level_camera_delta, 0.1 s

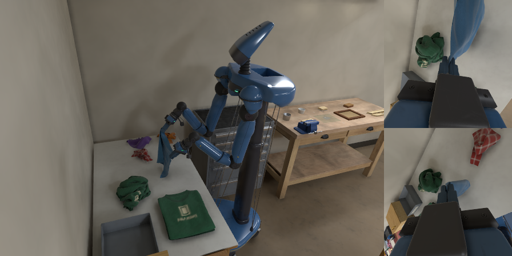R -187 889 1592, -60 76 -25, 21 45 87, 6. L -107 973 1383, -65 75 10, 73 57 38, 5. Base. Camera 1206, 1 48 88, 100 -3 0

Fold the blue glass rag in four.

R501501503489513497498 L500487496497500501495 B500500500
